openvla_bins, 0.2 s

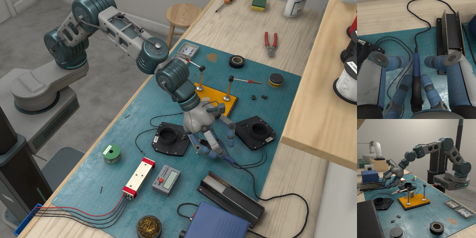R 121 86 953, 53 78 34, -85 50 16, 39, tips 0 -34 157, 33 0 157, 0 24 163, -24 0 163. Camera 1747, 3 -64 -76

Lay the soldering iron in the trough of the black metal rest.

131 116 112 128 128 128 38 128 128 128 128 128 128 128 128 128 128 128 128
